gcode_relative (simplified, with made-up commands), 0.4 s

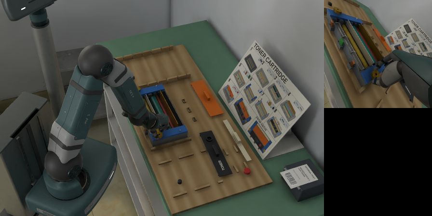R 197 413 81, -1 2 -100, 37 93 1, 8, tips 7 31 124, 21 62 125, 6 45 71. Base. Camera 675 -641 1386, -29 65 -71, 92 40 0

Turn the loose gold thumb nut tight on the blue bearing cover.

G91 G1 X0.0 Y0.0 Z0.0 A0.0 B0.0 C0.0 S0.0
M100 (thumb) -2.8 -18.5 4.8
M100 (index) -3.8 18.4 5.8
